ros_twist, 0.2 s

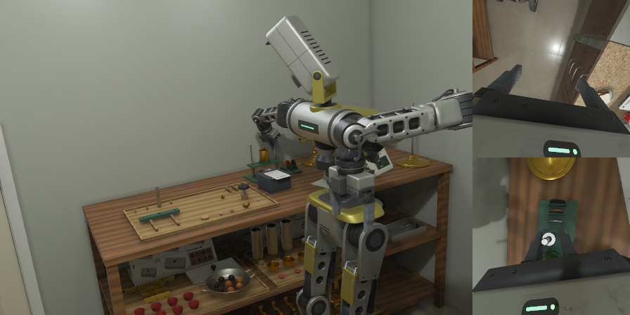R -165 -734 142, -45 -13 -88, -27 96 0, 31. L 286 442 299, 0 0 -100, 0 100 0, 110. Base. Camera 936 1276 774, -38 -88 -28, -90 42 -9

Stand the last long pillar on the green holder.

right_twist: {linear: {x: 0.037, y: 0.009, z: 0.068}, angular: {x: 0.00, y: 0.00, z: 0.00}}
right_gripper: {position: 0.031}
left_twist: {linear: {x: 0.000, y: 0.000, z: 0.000}, angular: {x: 0.00, y: 0.00, z: 0.00}}
left_gripper: {position: 0.110}
cmd_vel: {linear: {x: 0.000, y: 0.000}, angular: {z: 0.00}}
